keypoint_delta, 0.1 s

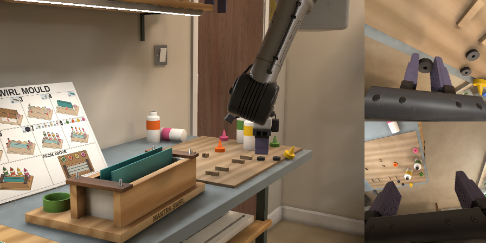R 134 -128 1981, 0 100 0, 52 0 85, 94. L 241 319 1432, 0 100 0, 21 0 98, 23. Base. Camera 388, 0 16 99, 100 0 0

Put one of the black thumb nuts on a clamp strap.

R500500500 L468482468489499492511499508 B500500500
